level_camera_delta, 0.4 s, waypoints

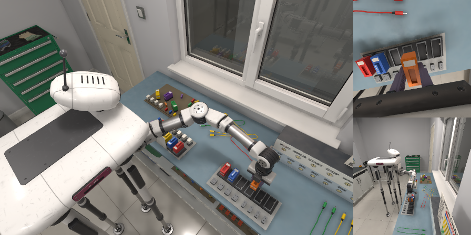R 293 979 415, 0 100 -1, 72 0 -69, 29. Base. Camera 1127, -8 75 66, 99 10 0

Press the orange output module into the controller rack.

R500500500500500500471 B500461500
